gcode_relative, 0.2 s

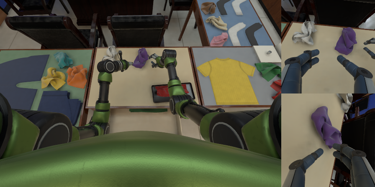R 700 -94 848, 63 52 -58, 48 33 81, 24, tips 0 -21 145, 12 20 146, -12 19 146. L 597 118 946, 67 1 -75, 1 -100 0, 46, tips 0 32 145, 12 -31 147, -12 -31 147. Base. Head 0 69. Camera 90 0 1638, 36 0 -93, 0 -100 0

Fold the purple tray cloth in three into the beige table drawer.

T1 G91 G1 X6.4 Y3.1 Z-15.7 A0.0 B0.0 C0.0 S24.0
T2 G91 G1 X0.0 Y0.0 Z0.0 A0.0 B0.0 C0.0 S45.9
